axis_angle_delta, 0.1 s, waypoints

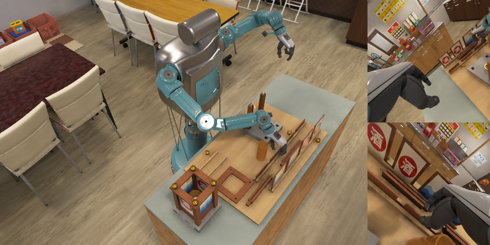R 632 -36 885, 0 0 -100, 100 0 0, 22, tips 15 28 124, 21 65 125, 4 66 126. L 401 360 1154, -1 -1 -100, -100 -1 1, 20, tips 15 -22 124, 15 -71 125, 6 -43 74. Base. Camera 973 -955 2101, -52 45 -73, 73 68 -10

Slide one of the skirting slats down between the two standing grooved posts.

right position: 0.0 0.0 -2.1; rotation: -0.64 0.76 0.11 0.2; gripper: 2.2; thumb: 0.0 0.0 0.0; index: 0.0 0.0 0.0; middle: 0.0 0.0 0.0
left position: 0.0 -0.1 -0.1; rotation: 0.38 -0.39 -0.84 0.9; thumb: 0.0 0.0 0.0; index: 0.1 0.0 0.1; middle: 0.0 0.0 0.0
base: 0.0 0.0 0.0
